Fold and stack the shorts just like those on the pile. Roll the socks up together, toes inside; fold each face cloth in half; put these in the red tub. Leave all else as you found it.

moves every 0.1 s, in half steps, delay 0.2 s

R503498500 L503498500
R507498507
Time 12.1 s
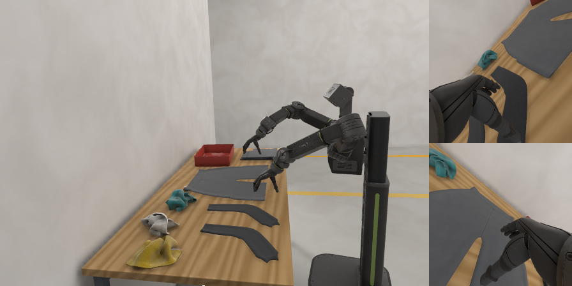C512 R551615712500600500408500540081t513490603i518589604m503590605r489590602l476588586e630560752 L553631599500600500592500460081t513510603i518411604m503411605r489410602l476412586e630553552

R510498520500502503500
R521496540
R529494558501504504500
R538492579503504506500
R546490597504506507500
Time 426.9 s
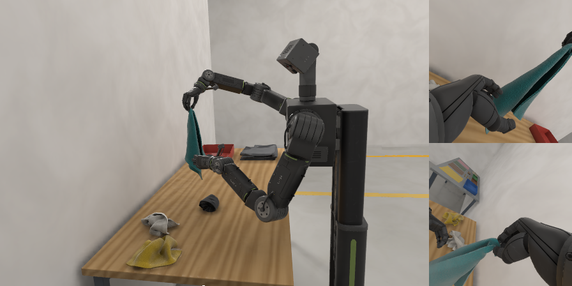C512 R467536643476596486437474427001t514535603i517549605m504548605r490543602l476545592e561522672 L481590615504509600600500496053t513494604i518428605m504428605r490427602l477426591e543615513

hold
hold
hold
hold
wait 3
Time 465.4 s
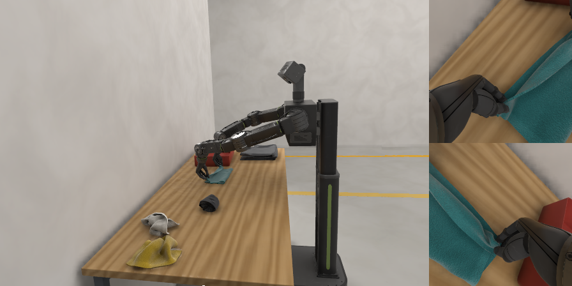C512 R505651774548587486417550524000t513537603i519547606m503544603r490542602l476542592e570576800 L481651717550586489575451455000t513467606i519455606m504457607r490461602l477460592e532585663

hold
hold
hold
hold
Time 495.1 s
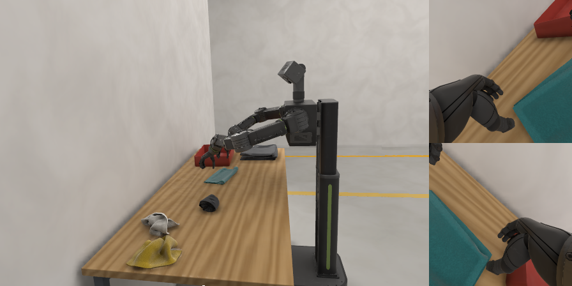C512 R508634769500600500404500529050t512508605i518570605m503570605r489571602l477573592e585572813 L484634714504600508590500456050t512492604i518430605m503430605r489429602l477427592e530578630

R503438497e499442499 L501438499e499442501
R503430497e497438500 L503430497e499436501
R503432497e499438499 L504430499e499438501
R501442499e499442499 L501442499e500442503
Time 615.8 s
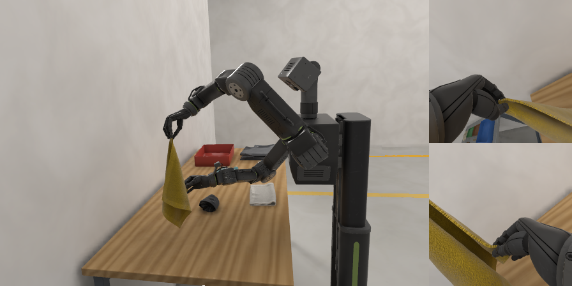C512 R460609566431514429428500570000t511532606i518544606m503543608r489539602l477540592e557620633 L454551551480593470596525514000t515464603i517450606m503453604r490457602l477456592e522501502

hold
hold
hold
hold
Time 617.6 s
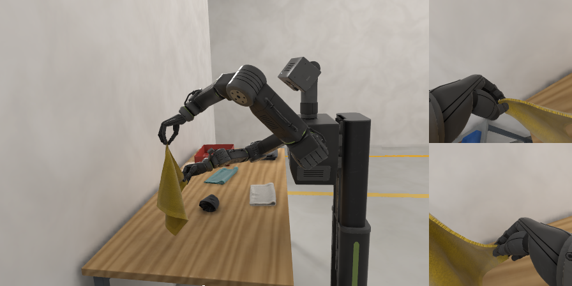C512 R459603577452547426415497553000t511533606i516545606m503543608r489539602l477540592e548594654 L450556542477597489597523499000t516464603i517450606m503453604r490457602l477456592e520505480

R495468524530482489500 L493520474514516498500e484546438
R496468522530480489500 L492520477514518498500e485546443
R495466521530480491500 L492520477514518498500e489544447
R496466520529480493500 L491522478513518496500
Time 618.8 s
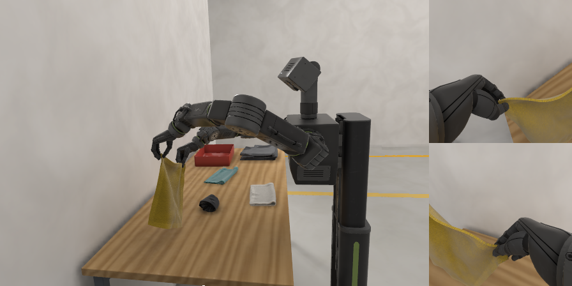C512 R456589587480583448403489521000t511533606i516545606m503543608r489539602l477540592e541566658 L445567534484597516595519476000t516465603i517450606m503453604r490457602l477456592e517524458

R494458505534492501500 L492530491514508495500
R494458505535492503500 L493532493513508493500
R496460504532494503500e481456479 L495530494513506493500
R497464503530494503500 L496528496512506495500e493518495
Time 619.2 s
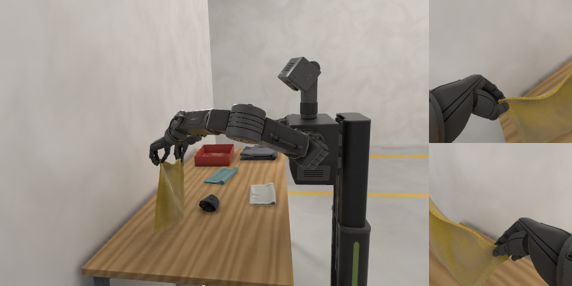C512 R455583589483591463402486512000t511533606i516545606m503543608r489539602l477540592e538560655 L444571533488596524594519472000t516465603i517450606m503453604r490457602l477456592e517529454

R497470503523496501500 L497522497509504495500
R499476501517498501500 L500516500507504496500
R500484503511498500500 L501510501
R501492501 L501504501
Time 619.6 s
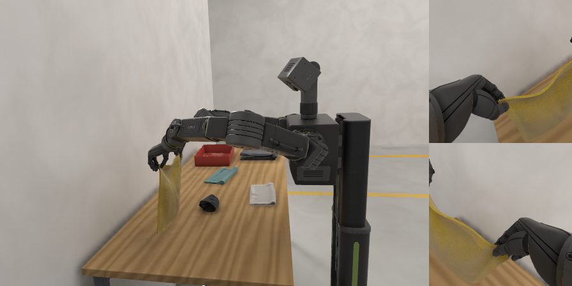C512 R454578589483596477402484507000t511533606i516545606m503543608r489539602l477540592e536554653 L443576532492595530594517470000t516465603i517450606m503453604r490457602l477456592e516531453

hold
hold
hold
hold
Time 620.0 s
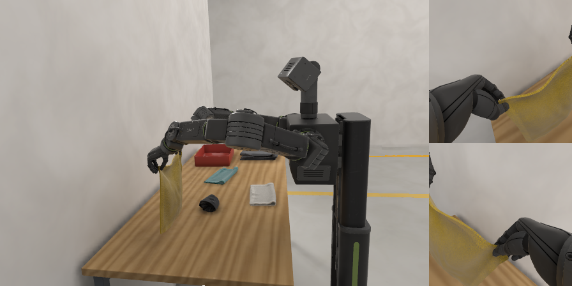C512 R454577590483596480402483505000t511533606i516545606m503543608r489539602l477540592e536553652 L442577532494595532594517469000t516465603i517450606m503453604r490457602l477456592e516532453

hold
L504498504
hold
hold
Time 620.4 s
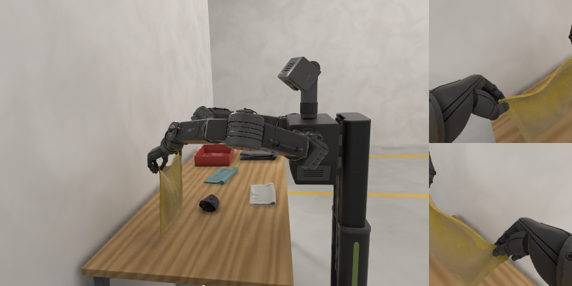C512 R454577590483596480402483505000t511533606i516545606m503543608r489539602l477540592e536553652 L442577532493595532594517470000t516465603i517450606m503453604r490457602l477456592e516532453

hold
hold
hold
hold
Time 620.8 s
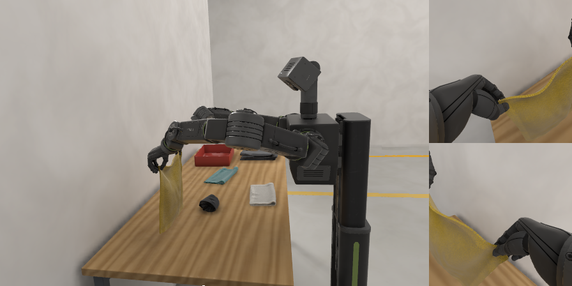C512 R454577590483596480402483505000t511533606i516545606m503543608r489539602l477540592e536553652 L443577533493595532594517469000t516465603i517450606m503453604r490457602l477456592e516532453

hold
hold
hold
hold
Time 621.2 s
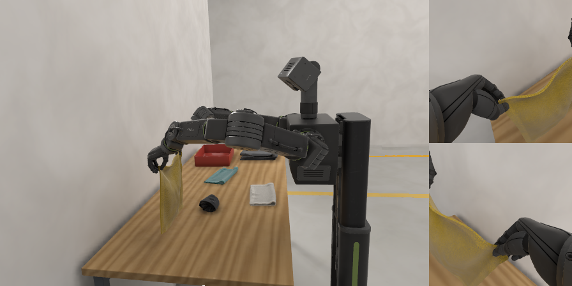C512 R454577590483596480402483505000t511533606i516545606m503543608r489539602l477540592e536553652 L443577533493595532594517469000t516465603i517450606m503453604r490457602l477456592e516532453

hold
hold
hold
hold
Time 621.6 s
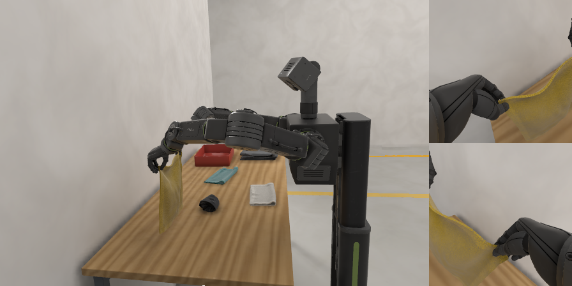C512 R454577590483596480402483505000t511533606i516545606m503543608r489539602l477540592e536553652 L443577533493595532594517469000t516465603i517450606m503453604r490457602l477456592e516532453

hold
hold
hold
hold
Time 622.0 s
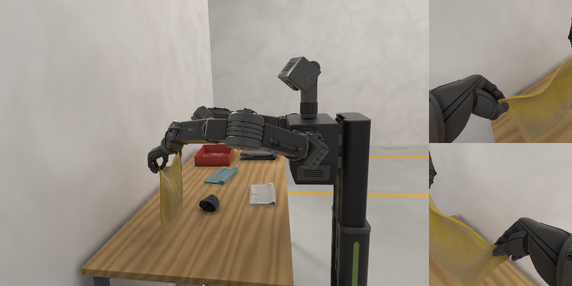C512 R454577590483596480402483505000t511533606i516545606m503543608r489539602l477540592e536553652 L443577533493595532594517469000t516465603i517450606m503453604r490457602l477456592e516532453

hold
hold
hold
hold
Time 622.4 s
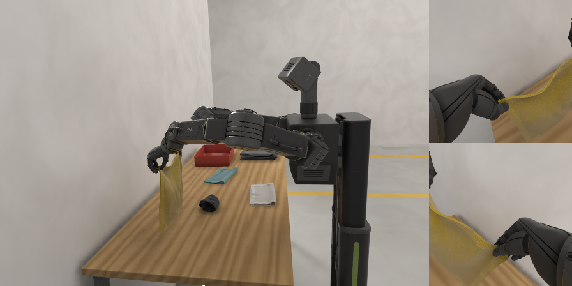C512 R454577590483596480402483505000t511533606i516545606m503543608r489539602l477540592e536553652 L443577533493595532594517469000t516465603i517450606m503453604r490457602l477456592e516532453

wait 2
R499502501 L500504500
R494508503 L494510500
R490516504499500501500 L489520500
R486522505 L485528498
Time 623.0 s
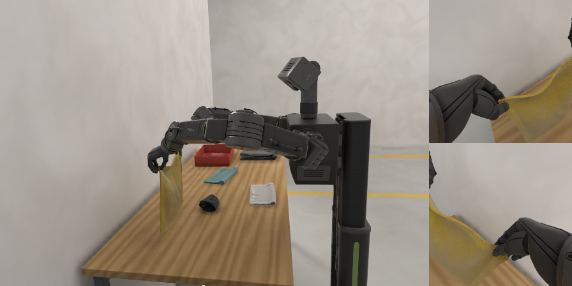C512 R453577590483596480402483505000t511533606i516545606m503543608r489539602l477540592e536553652 L442577533493595532594517469000t516465603i517450606m503453604r490457602l477456592e515532453

R486532505 L485540498
R490540504 L487548498
R501546501500500503500 L499554496
R513550499 L512554495500500503500e493538490
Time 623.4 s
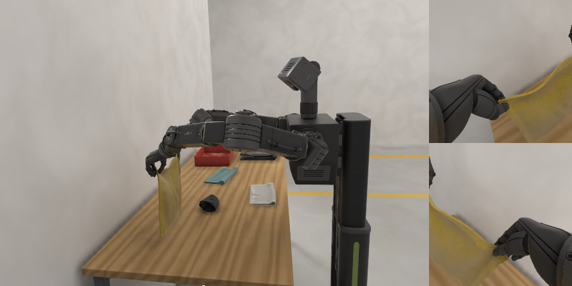C512 R451581590482596480402483505000t511533606i516545606m503543608r489539602l477540592e535556652 L440582532494595532594517469000t516465603i517450606m503453604r490457602l477456592e514534454

R527548497500500503500 L527550494
R537544493500500503500 L537544493
R543544490500500503500 L541542492501500504500
R544544492500500503500 L544542492
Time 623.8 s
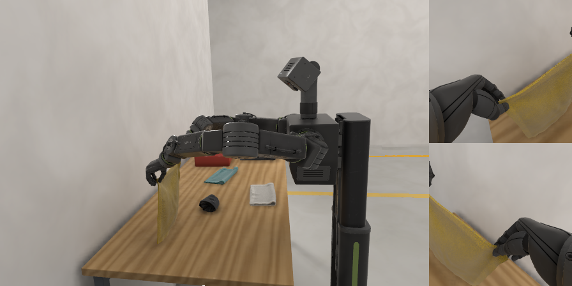C512 R452589590481596480402482506000t511533606i516545606m503543608r489539602l477540592e537560653 L441590531493595532594517469000t516465603i517450606m503453604r490457602l477456592e514539452

R546546491498500504500 L543544493501500504500
R544544492498502504500 L543544493503498503500
R546544493500502506500 L544544492503498503500
R547544492e515524511 L546542493501498504500
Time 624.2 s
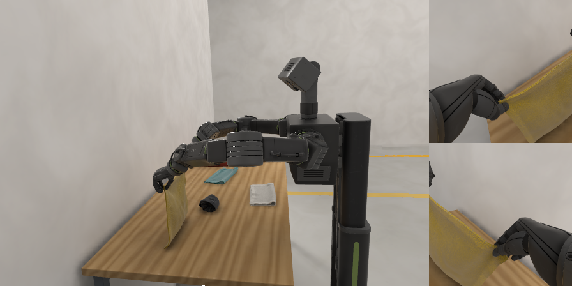C512 R459596589479596480402480506000t511533606i516545606m503543608r489539602l477540592e539565656 L447597530491594532593520470000t516465603i517450606m503453604r490457602l477456592e516544448

R547542492501500504500e516522512 L547542492
R547544492501500504500e516520512 L547542492501500504500
R547542492500500506500 L547542492503500506500
R547542492500502506500 L546542491503498506500
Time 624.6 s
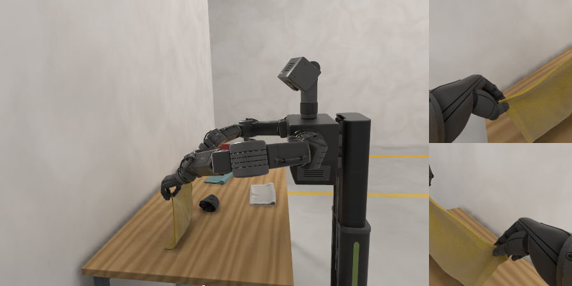C512 R466603587476595480403477506000t511533606i516545606m503543608r489539602l477540592e542568658 L454604529488594533593522471000t516465603i517450606m503453604r490457602l477456592e518550444

R549542491498502507500 L547540492504498507500
R550540489500502508500 L549540491504498507500
R550540489501502510500 L550538492502498509500
R551540491501502510500 L551538491502498509500
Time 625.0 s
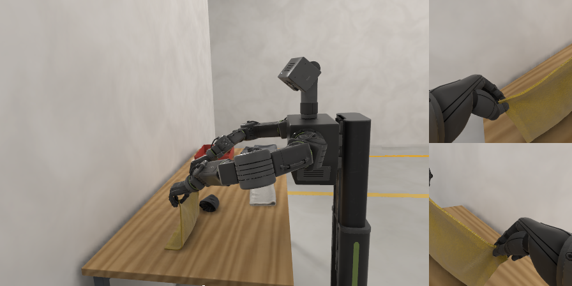C512 R473610586473594480404474507000t511533606i516545606m503543608r489539602l477540592e545573660 L461611528485593534593525472000t516464603i517450606m503453604r490457602l477456592e521556440

R551540491500502508500 L551538491502498509500
R551538491500502508500 L551538491504498510500e520528484
R551538491500502508500 L551538491504496510500
R551538491501502510500 L550538492
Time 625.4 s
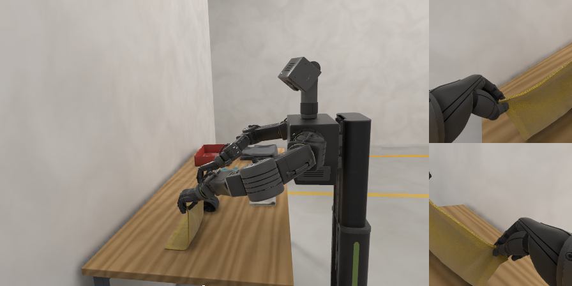C512 R480616585468593481405469508000t511533606i516545606m503543608r489539602l477540592e548579661 L468617526480591535592530474000t516464603i517450606m503453604r490457602l477456592e525561437

R551538491501502510500e518534499 L550536492504498507500
R550540492500502508500e518532499 L550536492504498507500
R550538489500502508500e517532498 L550536492504498507500
R551540491500502508500 L550536492504498507500
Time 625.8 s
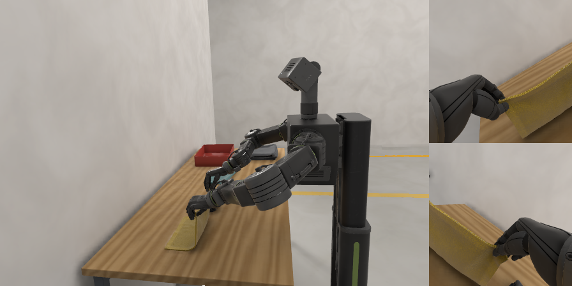C512 R488622583463591481407464509000t511533606i516545606m503543608r489539602l477540592e552585661 L475623525475590537591535476000t516464603i517450606m503453604r490457602l477456592e528565435

R551538491500500508500 L549538491504498507500
R551538491500500508500 L551538491504498507500
R551538491500502508500 L551538491502498509500
R550538489 L551536491
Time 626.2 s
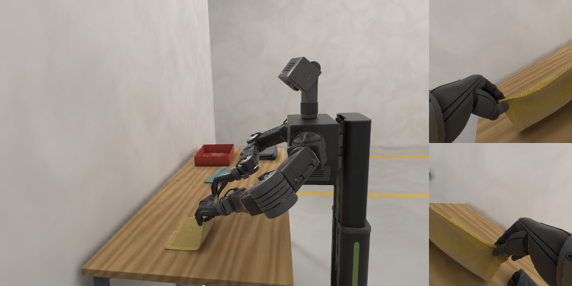C512 R495628582459589482409460510000t511533606i516545606m503543608r489539602l477540592e555590661 L483629523471588538589539478000t516464603i517450606m503453604r490457602l477456592e531570434

R550540489501502507500 L549536491503498506500
R550540489500502508500e537548493 L549536491503498506500
R551540491500502508500e550556489 L549538491504498507500
R551540491500502508500e558558490 L550538492502498509500
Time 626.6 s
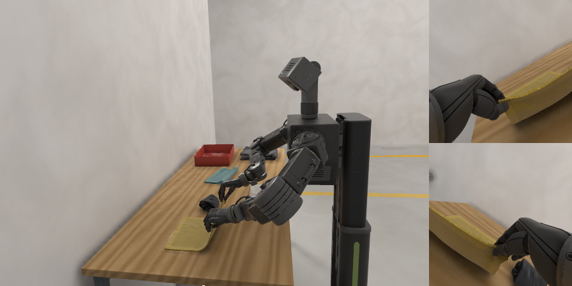C512 R502634580455587482411456511000t511533606i516545606m503543608r489539602l477540592e559597659 L490635522468586539588542479000t516464603i517450606m503453604r490457602l477456592e533574433

R551540491500502508500e563556488 L550538492502498509500
R550538492500502508500e564552487 L550536492502498509500
R547536492500502508500e561546487 L544534492504498507500
R540532493500502508500e559540487 L540530493504498507500
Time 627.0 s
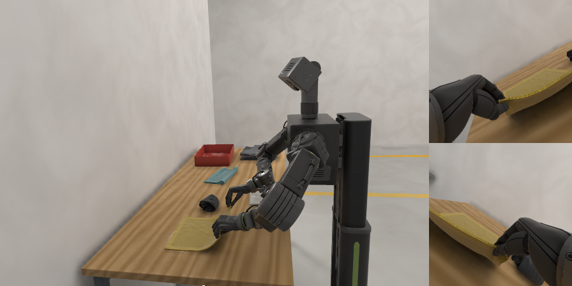C512 R510641579451585482413452512000t511533606i516545606m503543608r489539602l477540592e569606657 L497641520463584540586547481000t516464603i517450606m503453604r490457602l477456592e534578433

R533526494e550532489 L531524496503498506500
R526520495500500506500e540524490 L524518497e508522503
Re527514494 L517512498
hold
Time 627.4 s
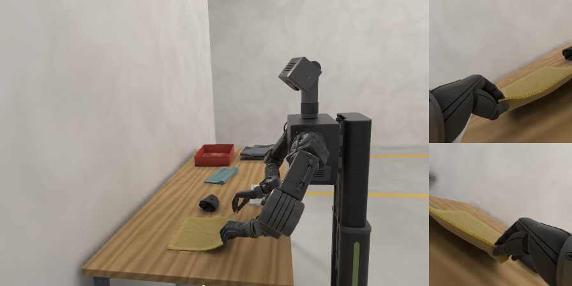C512 R516646578447583483415449513000t511533606i516545606m503543608r489539602l477540592e577611656 L503646519460582541585550483000t516464602i517450606m503453604r490457602l477456592e535582434

hold
hold
hold
hold
